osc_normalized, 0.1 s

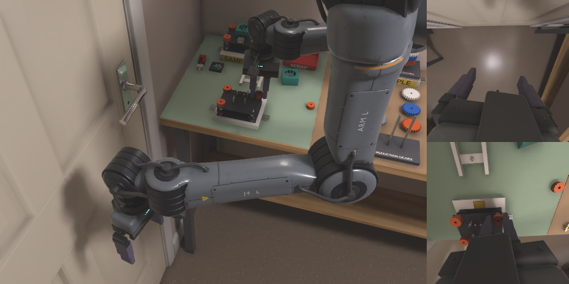R 311 -163 65, 0 0 -100, -95 -32 0, 24. L 330 380 70, 0 0 -100, 0 -100 0, 94. Base. Camera -23 729 852, 33 -61 -72, -88 -47 0

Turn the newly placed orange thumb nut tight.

[-0.002, 0.002, 0.000, 0.000, 0.000, -0.362, 0.60, 0.000, 0.000, 0.000, 0.000, 0.000, 0.000, -1.00, 0.000, 0.000, 0.000]
